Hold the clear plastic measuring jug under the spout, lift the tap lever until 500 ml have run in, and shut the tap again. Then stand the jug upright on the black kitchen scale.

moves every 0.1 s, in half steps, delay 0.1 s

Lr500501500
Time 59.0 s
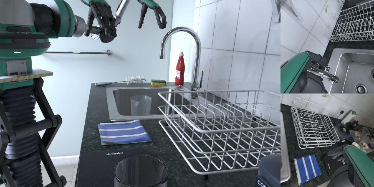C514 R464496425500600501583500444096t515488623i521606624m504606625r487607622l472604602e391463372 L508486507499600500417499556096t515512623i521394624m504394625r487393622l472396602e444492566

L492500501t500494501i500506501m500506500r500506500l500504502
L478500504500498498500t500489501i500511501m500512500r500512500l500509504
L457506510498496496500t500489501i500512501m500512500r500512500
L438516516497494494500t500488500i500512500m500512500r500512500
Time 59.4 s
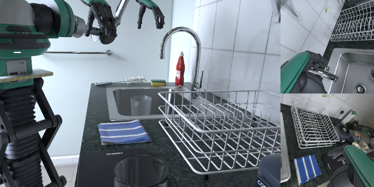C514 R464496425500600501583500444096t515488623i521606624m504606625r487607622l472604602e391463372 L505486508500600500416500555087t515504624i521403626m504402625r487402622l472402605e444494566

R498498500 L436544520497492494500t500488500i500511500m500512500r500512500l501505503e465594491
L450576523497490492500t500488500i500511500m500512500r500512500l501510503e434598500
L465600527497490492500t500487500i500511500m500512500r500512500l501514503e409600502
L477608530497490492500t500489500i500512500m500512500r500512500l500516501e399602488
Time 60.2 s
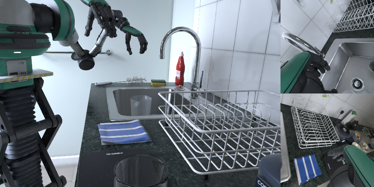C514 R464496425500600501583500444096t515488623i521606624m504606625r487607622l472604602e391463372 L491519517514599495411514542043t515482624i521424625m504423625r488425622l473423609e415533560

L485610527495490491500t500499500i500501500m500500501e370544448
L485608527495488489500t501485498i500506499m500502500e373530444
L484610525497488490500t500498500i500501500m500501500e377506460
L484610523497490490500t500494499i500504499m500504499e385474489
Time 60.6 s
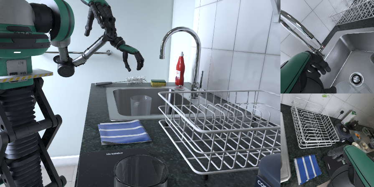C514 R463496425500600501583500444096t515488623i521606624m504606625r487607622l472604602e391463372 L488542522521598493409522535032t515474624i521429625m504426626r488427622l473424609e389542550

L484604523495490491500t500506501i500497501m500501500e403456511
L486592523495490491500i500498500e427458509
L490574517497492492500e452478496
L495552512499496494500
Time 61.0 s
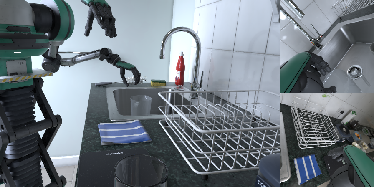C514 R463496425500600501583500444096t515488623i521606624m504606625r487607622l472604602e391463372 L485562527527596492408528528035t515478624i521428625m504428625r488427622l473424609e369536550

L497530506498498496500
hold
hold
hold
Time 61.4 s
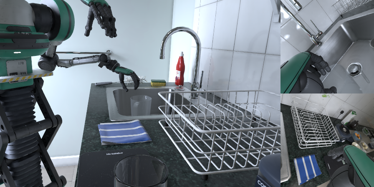C514 R464496424500600501583500444096t515488623i521606624m504606625r487607622l472604602e391463372 L484568528529595492408531526036t515479624i521428625m504428625r488427622l473424609e365535548

hold
L500500500t500499500m500501500r500501500
L500510500t500495500i500504500m500505500r500505500l500505500
L502522498e503492512
L504540498t500495500i500504500m500505500r500505500l500505500e506490519
L506554501t500496500i500504500m500505500r500505500l500505500e507496513
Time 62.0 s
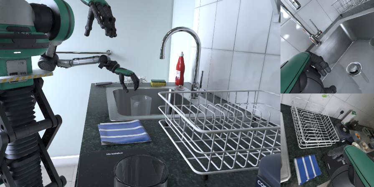C514 R464496424500600501583500444096t515488623i521606624m504606625r487607622l472604602e391463372 L485570527529595492408531526029t515475624i521430625m504432625r488431622l473428609e365535549

L504564500t500496500i500504500m500505500r500505500l500505500e507500507
L502564500t500496500i500504500m500505500r500505500l500505500e511492515
L500560500t500496500i500504500m500505500r500505500l500505500e511492515
L500554502t500496500i500504500m500505500r500505500l500505500
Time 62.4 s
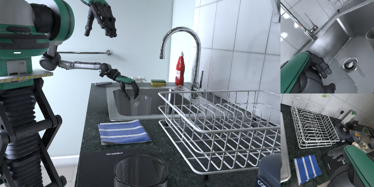C514 R464496424500600501583500444096t515488623i521606624m504606625r487607622l472604602e391463372 L485582527529595492408530526019t515470624i521435625m504437625r488437622l473434609e367533551

L500544502t499496500i500504500m500505500r500505500l500505500
L500532502t499496500i500504500m500506500r500505500l500505500
L498516500t500495500i500504500m500506500r500505500l500505500
Lt500495500i500504500m500506500r500505500l500505500
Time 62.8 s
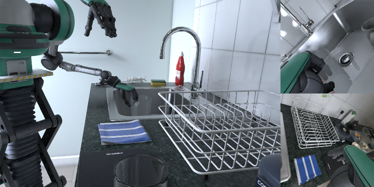C514 R464496425500600501583500444096t515488623i521606624m504606625r487607622l472604602e391463372 L485591528529595492408530526009t515466624i521440625m504443626r488443622l472440609e369534552

L500500500t500499500i500505500r500505500l500505500
Lt500494498i500503499m500501499l500504500
Lt502482493i499509496m500503497
Lt504471486i499514493m500506496
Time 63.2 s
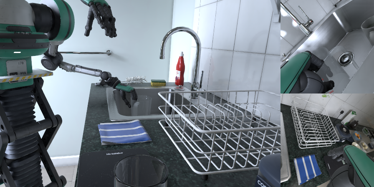C514 R463496424500600501583500444096t515488623i521606624m504606625r487607622l472604602e391463372 L485592528530595492408531526003t515464625i521442626m504449625r488448622l472446609e369534552

Lt503470485i499516493l501503499
Lt503472486i499517493m501507497r500501500
Lt502474487
Li500518492l501503499
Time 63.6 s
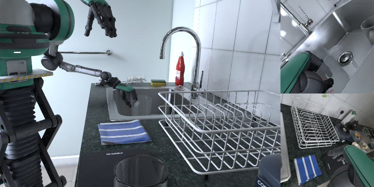C514 R464496424500600501583500444096t515488623i521606624m504606625r487607622l472604602e391463372 L485592528529595492408530526000t516459623i520442625m504450624r488449622l472446609e369534552

L500496498t501474487m500507496r500501500
L504488496
L511476491
L524466476e520512498
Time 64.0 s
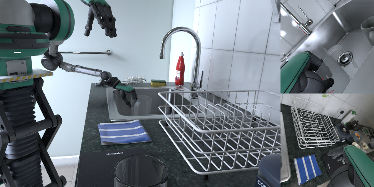C514 R464496425500600501583500444096t515488623i521606624m504606625r487607622l472604602e391463372 L486591527529595492408530526000t517459623i520443625m504451624r488450622l473447609e369534552

L540464458500502500500e537526491
L558476441500504500500e558542479
L571488432500506500500t499474488e571550467
L573500430e578546463
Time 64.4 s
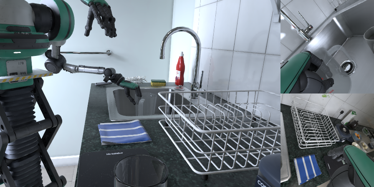C514 R463496425500600501583500444096t515488623i521606624m504606625r487607622l472604602e391463372 L493585520529595491409530527000t517459623i520443625m504451624r488451622l473447609e376539550

L566506438500504498500e572536465
L546520456
L524530476500502498500
L507530491
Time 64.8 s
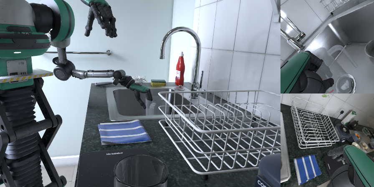C514 R464496424500600501583500444096t515488623i521606624m504606625r487607622l472604602e391463372 L506587507528595491410530530000t517459623i520443625m504451624r488451622l473447609e390547543

L500520498
L500510500t498474487
hold
hold
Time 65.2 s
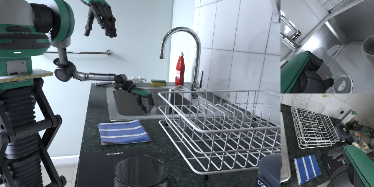C514 R463496425500600501583500444096t515488623i521606624m504606625r487607622l472604602e391463372 L508592506529595490410530531000t517459623i520443625m504451624r488451622l473447609e391548542

L498500502
Lt498480491i500514495m501505497
Lt499493498i500505499m500502499l500501500
L500500500t500501500i500499500m500499500r500499500l500499500
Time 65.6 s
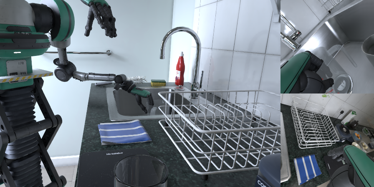C514 R464496424500600501583500444096t515488623i521606624m504606625r487607622l472604602e391463372 L507592506529595491410530531000t517459623i520443625m504450624r488451622l473447609e391548542

Lt500501500i500499500r500498500l500498500
Lt500501500i500498500m500498500r500497500
Lt500502500i500498500m500498500r500497500l500498500
Lt500504500i500496500m500496500r500496500l500497500
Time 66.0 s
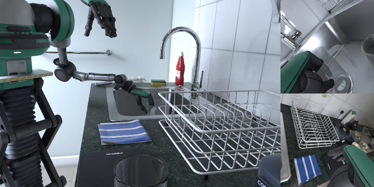C514 R464496424500600501583500444096t515488623i521606624m504606625r487607622l472604602e391463372 L507592506529595491410530531002t517461624i520441625m504449624r488449622l473445609e391548542

Li500496499l500497500
L500500500t499503500i500498500m500496500r500496500l499495500
Lt499502500i500501500m500495500r500493500l499494500
Li501503500m500495500
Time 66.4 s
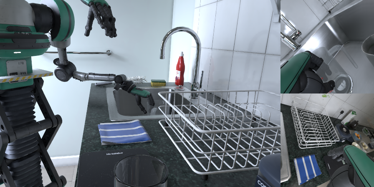C514 R464496425500600501583500444096t515488623i521606624m504606625r487607622l472604602e391463372 L507592506529595490410530531010t517465624i520437625m504445624r488445622l473441609e391548542

Lt499501500m500496501l500497500
Li501501500
hold
hold
L500488500t499507500i500494500m500494500r500494500l500494500
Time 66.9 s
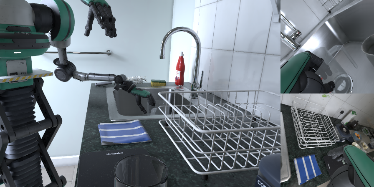C514 R464496424500600501583500444096t515488623i521606624m504606625r487607622l472604602e391463372 L507592506529595490410530531012t516466624i521439625m504439625r488439622l473436609e391548542

L500474500t499513500i500489500m500488500r500488500l500490500
L500454500r500491500l500490500
L500436498r500494500
L505418492502496500500r500498500l500497500
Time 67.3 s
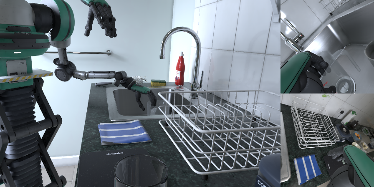C514 R464496424500600501583500444096t515488623i521606624m504606625r487607622l472604602e391463372 L508586506529595491410531531034t515478624i521429625m503428625r488429622l473427609e391547542

L513410487504490498500i500499500
L527426474507480493500
L539448466509472491500e537524443
L546464460511466489500e546522440
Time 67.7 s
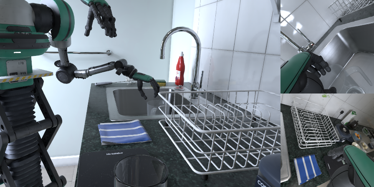C514 R463496425500600501583500444096t515488623i521606624m504606625r487607622l472604602e391463372 L511570503532595497408532523037t514479624i521428625m503427625r487427622l473425609e394549538

L550466460511466487500e555514451
L550466460511466487500e562510456
L552462463513466487500e569504450
L561452468511466489500e578500439
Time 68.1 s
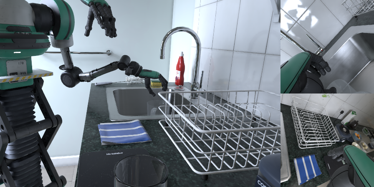C514 R464496424500600501583500444096t515488623i521606624m504606625r487607622l472604602e391463372 L522563495539591513408539503037t514479624i521428625m503427625r487427622l473425609e405553527

L571440472511470489500e590490440
L578428485509476491500e595478453
L578424499507484495500
L577422511502492496500
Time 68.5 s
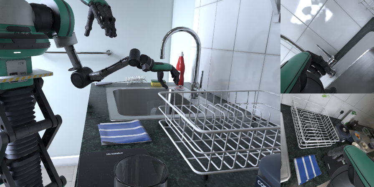C514 R464496424500600501583500444096t515488623i521606624m504606625r487607622l472604602e391463372 L536550491541587527412545488037t514479624i521428625m503427625r487427622l473425609e423551516

L575422517
L569426518
L559434518500500500500
L543452512
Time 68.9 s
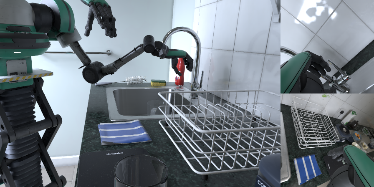C514 R464496425500600501583500444096t515488623i521606624m504606625r487607622l472604602e391463372 L551535494541587528412546487037t514479624i521428625m503427625r487427622l473425609e439543511

L527468509
L514484503
L504494502
hold
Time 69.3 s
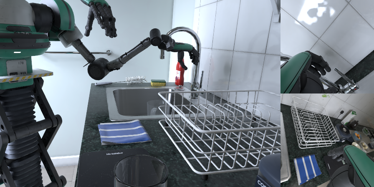C514 R464496424500600501583500444096t515488623i521606624m504606625r487607622l472604602e391463372 L557529496541587528412546487037t514479624i521428625m503427625r487427622l473425609e446538510

hold
L516502500
L536506501
L556510503
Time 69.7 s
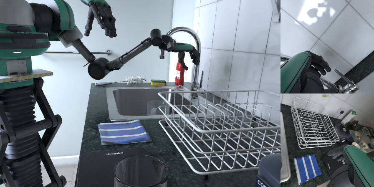C514 R463496424500600501583500444096t515488623i521606624m504606625r487607622l472604602e391463372 L558529496541587528412546487037t514479624i521428625m503427625r487427622l473425609e446538509

L564514504
L562526504
L550538505
L524554502
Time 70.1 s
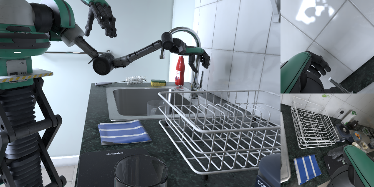C514 R464496424500600501583500444096t515488623i521606624m504606625r487607622l472604602e391463372 L571534496541587528412546487037t514479624i521427625m503427625r487427622l473425609e453531507

L498558498
L467546491
L443524487
L431516486
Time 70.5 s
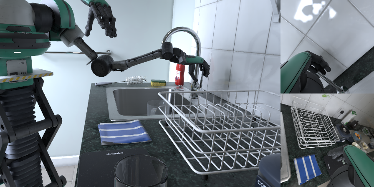C514 R464496424500600501583500444096t515488623i521606624m504606625r487607622l472604602e391463372 L569543495542586528412546487039t514479624i521427625m503423626r487427622l473425609e451534507

L429522485m501507498
L439526488m501510498
L451524489m501512498
L469506493m500513497
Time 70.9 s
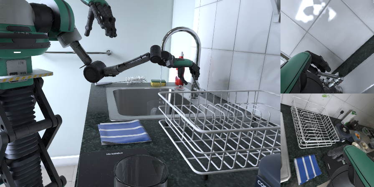C514 R463496424500600501583500444096t515488623i521606624m504606625r487607622l472604602e391463372 L556547493542586528413547487041t514479624i521427625m504420626r487427622l473425609e441542510

L480484494m500514497
L480464496m500516496
L474454496m500516496e502500504
L462470494
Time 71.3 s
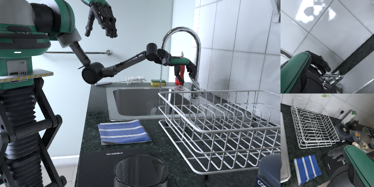C514 R464496424500600501583501444096t515488623i521606624m504606625r487607622l472604602e391463372 L553543491542586528412546487038t514479624i521427625m505426626r487427622l473425609e438544510

L454498494m499511497
L461526492m499498500
L474540494m500492502
L492542497m500491502
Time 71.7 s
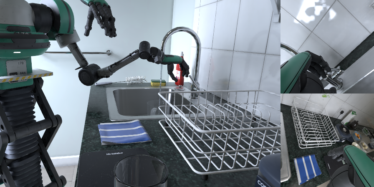C514 R463496425500600501583500444096t515488623i521606624m504606625r487607622l472604602e391463372 L544544490541587528412546487033t514479624i521427625m504435623r487427622l473425609e434546511

L504532500m500494502
L506518503
hold
L500500500
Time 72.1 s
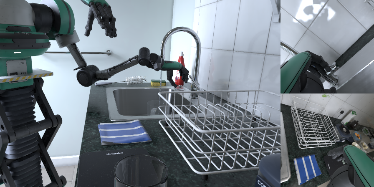C514 R464496424500600501583500444096t515488623i521606624m504606625r487607622l472604602e391463372 L545550490541587528412546487037t515479624i521427625m504427625r487427622l473425609e432547512

hold
hold
hold
hold
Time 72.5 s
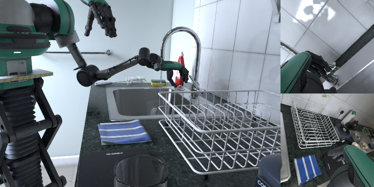C514 R464496424500600501583500444096t515488623i521606624m504606625r487607622l472604602e391463372 L545550490541587528412546487037t515479624i521427625m504427625r487427622l473425609e432547512

hold
hold
hold
hold
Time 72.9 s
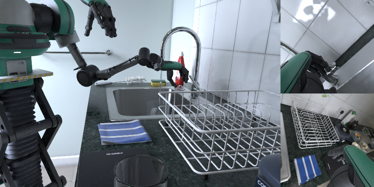C514 R464496424500600501583500444096t515488623i521606624m504606625r487607622l472604602e391463372 L545550490541587528412546487037t515479624i521427625m504427625r487427622l473425609e432547511

hold
hold
hold
hold
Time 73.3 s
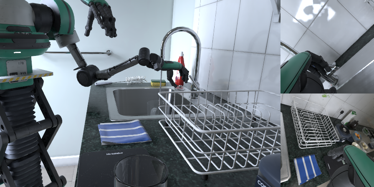C514 R464496424500600501583500444096t515488623i521606624m504606625r487607622l472604602e391463372 L545550490541587528412546487037t515479624i521427625m504427625r487427622l473425609e432547511

hold
hold
hold
hold
